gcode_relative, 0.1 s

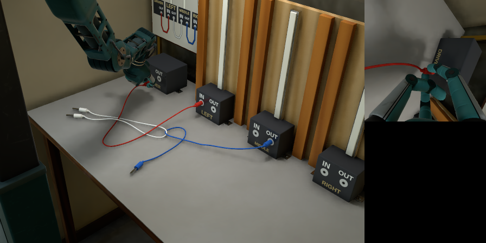R 518 301 880, 50 30 -81, 86 -18 47, 22, tips 0 29 106, 12 7 153, -12 7 153. Base. Camera -310 -824 1638, 56 61 -56, 74 -67 1

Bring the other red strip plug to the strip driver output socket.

G91 G1 X1.9 Y0.0 Z0.1 A0.0 B0.0 C0.0 S7.0
